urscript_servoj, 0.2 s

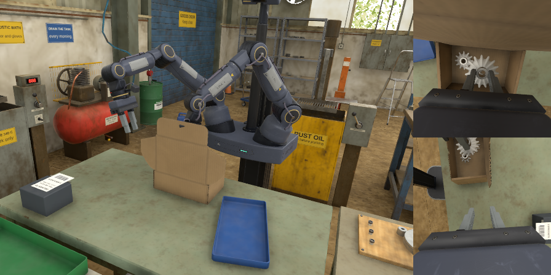R joints 14 46 16 55 -12 84 -97, 595 -252 222, -5 34 -94, 99 12 -1, 36. L joints -43 54 -22 84 -9 45 42, 525 -22 125, 19 3 -98, 13 -99 0, 28. Torso joints 579. Base. Camera 1407 586 612, -81 -48 -34, -53 85 6
servoj([0.2505, 0.7979, 0.2855, 0.9555, -0.2127, 1.4594, -1.6975]) # right
rq_move(172) # right
servoj([-0.7537, 0.9462, -0.3806, 1.4672, -0.1601, 0.7874, 0.7274]) # left
rq_move(189) # left
set_torso([0.579])
set_base([0.000, 0.000, 0.0000])

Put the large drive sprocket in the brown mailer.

servoj([-0.7820, 1.0109, -0.3673, 1.3676, -0.1451, 0.8357, 0.7649]) # left
rq_move(255) # left
set_base([0.000, 0.000, -0.0001])
